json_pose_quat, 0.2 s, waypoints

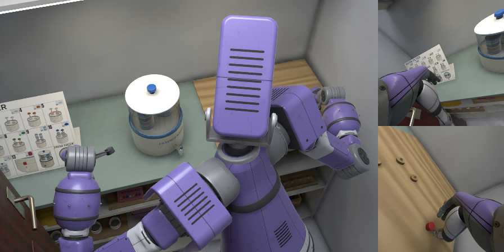R 177 -642 62, -9 -25 -96, 94 -34 0, 28, tips 15 26 124, 23 68 125, 7 68 125, -10 40 66. L 426 266 280, 0 1 -100, -100 10 0, 96, tips 15 13 123, 21 -106 124, 4 -106 125, -13 -107 122. Base. Camera -299 445 1307, 48 -40 -78, -67 -74 -3
{"right": {"position": [0.177, -0.642, 0.062], "rotation": [0.077, 0.811, 0.569, -0.108], "gripper": 0.028, "thumb": [0.015, 0.026, 0.124], "index": [0.023, 0.068, 0.125], "middle": [0.007, 0.068, 0.125], "ring": [-0.010, 0.040, 0.066]}, "left": {"position": [0.426, 0.266, 0.280], "rotation": [0.004, -0.672, 0.741, 0.003], "gripper": 0.096, "thumb": [0.015, 0.013, 0.123], "index": [0.021, -0.106, 0.124], "middle": [0.004, -0.106, 0.125], "ring": [-0.013, -0.107, 0.122]}, "base": [0.000, 0.000, 0.000]}

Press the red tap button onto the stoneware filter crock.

{"right": {"position": [0.176, -0.642, 0.048], "index": [0.024, 0.069, 0.125], "middle": [0.007, 0.069, 0.125]}}
